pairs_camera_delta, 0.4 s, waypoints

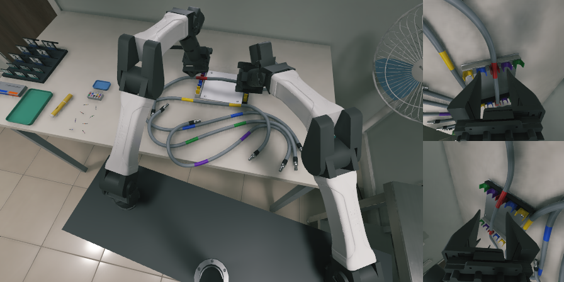R 169 -235 799, -18 -25 95, -8 97 24, 50. L -78 -292 855, 25 29 92, 18 -95 25, 50. Camera 707, 0 -46 -89

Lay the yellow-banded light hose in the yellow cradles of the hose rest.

R: position x=-86 y=+66 z=-19 rotation rx=-8.0 ry=-1.5 rz=-5.8 | L: position x=-51 y=+95 z=-22 rotation rx=-8.8 ry=-6.8 rz=+1.2
